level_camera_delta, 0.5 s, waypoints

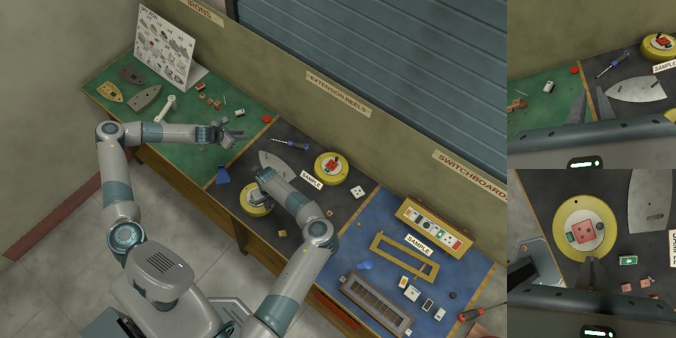R -31 1601 693, -1 100 1, 92 0 39, 7. L -133 1525 1002, 56 71 43, 61 0 -79, 24. Camera 1657, -5 88 48, 100 6 0

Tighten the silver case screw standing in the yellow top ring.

R492500502499631500493 L500500500
